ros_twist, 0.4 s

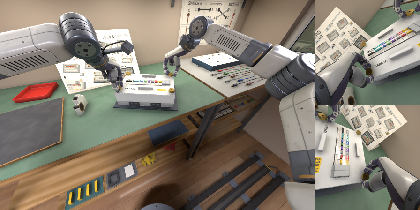R 660 -95 99, 0 -1 -100, 63 77 -1, 27, tips 15 25 125, 24 68 125, 7 67 126, -10 41 63, -21 39 57. L 535 153 98, 0 0 -100, -100 -3 0, 28, tips 15 -26 124, 24 -68 125, 7 -68 125, -10 -40 63, -21 -39 58. Base. Head -2 41. Camera 134 -3 337, 75 -3 -66, -4 -100 0

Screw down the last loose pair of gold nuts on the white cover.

right_twist: {linear: {x: 0.000, y: 0.000, z: 0.000}, angular: {x: 0.01, y: -0.01, z: 1.60}}
right_gripper: {position: 0.027}
right_thumb: {thumb_x: 0.000, thumb_y: 0.000, thumb_z: 0.000}
right_index: {index_x: 0.000, index_y: 0.000, index_z: 0.000}
right_middle: {middle_x: 0.000, middle_y: 0.000, middle_z: 0.000}
right_ring: {ring_x: 0.000, ring_y: 0.000, ring_z: 0.006}
right_little: {little_x: -0.001, little_y: 0.000, little_z: 0.003}
left_twist: {linear: {x: -0.001, y: 0.000, z: 0.000}, angular: {x: 0.01, y: -0.01, z: 1.60}}
left_gripper: {position: 0.028}
left_thumb: {thumb_x: 0.000, thumb_y: 0.000, thumb_z: 0.000}
left_index: {index_x: 0.000, index_y: 0.000, index_z: 0.000}
left_middle: {middle_x: 0.000, middle_y: 0.000, middle_z: 0.000}
left_ring: {ring_x: 0.000, ring_y: 0.000, ring_z: 0.006}
left_little: {little_x: 0.000, little_y: 0.000, little_z: 0.000}
cmd_vel: {linear: {x: 0.000, y: 0.000}, angular: {z: 0.000}}
head: {pan: 0.00, tilt: 0.00}
